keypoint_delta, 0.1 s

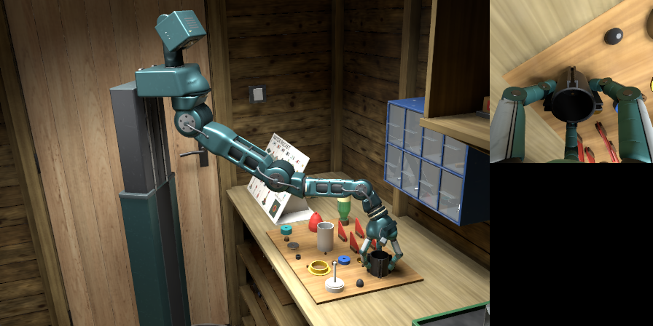R 388 781 1255, 0 100 0, -73 0 68, 60, tips 0 -36 153, 35 20 153, -34 19 153. Base. Camera 1627, -2 32 95, 100 5 0

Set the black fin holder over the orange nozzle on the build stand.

R500486498487500514514499493t500517494i479488493m521488493 B500500500
